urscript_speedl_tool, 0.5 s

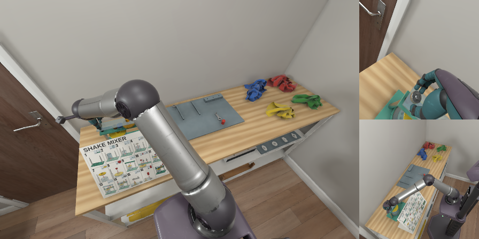R -431 609 493, 2 100 -1, -46 2 89, 32, tips 15 23 125, 24 71 126, 6 69 125, -10 42 57, -22 41 51. Base. Camera 833, 0 75 66, 100 0 0

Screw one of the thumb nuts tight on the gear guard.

speedl(in_tool([-0.001, -0.002, 0.003, 0.00, 0.00, -1.70]), a=5)
rq_move(164)
set_thumb([0.000, 0.002, 0.000])
set_index([0.000, -0.004, -0.002])
set_middle([0.000, 0.000, 0.000])
set_ring([0.000, -0.002, 0.012])
set_little([0.000, -0.002, 0.010])
set_base([0.000, 0.000, 0.000])
